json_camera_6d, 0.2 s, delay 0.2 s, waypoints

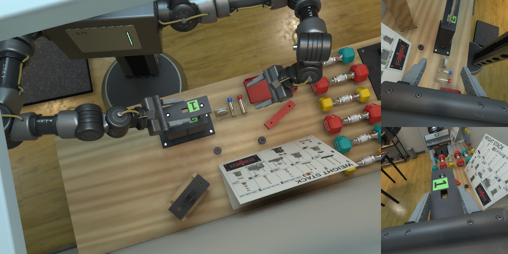R -24 -50 975, 87 -18 45, 28 94 -18, 56. L 220 -107 1062, -62 32 72, -28 -94 17, 72. Base. Camera 1311, 0 -18 -98
{"right": {"position": [-0.024, -0.050, 0.975], "rotation": [0.395, -0.284, -0.874, 0.282, 0.943, -0.179], "gripper": 0.056}, "left": {"position": [0.220, -0.107, 1.062], "rotation": [-0.732, 0.092, -0.675, -0.280, -0.944, 0.174], "gripper": 0.072}, "base": [0.000, 0.000, 0.000]}

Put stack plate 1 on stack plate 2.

{"right": {"position": [-0.025, -0.050, 0.986], "rotation": [0.383, -0.274, -0.882, 0.282, 0.944, -0.171], "gripper": 0.046}, "left": {"position": [0.220, -0.108, 1.062], "rotation": [-0.737, 0.080, -0.671, -0.265, -0.948, 0.178], "gripper": 0.072}, "base": [0.000, 0.000, 0.000]}
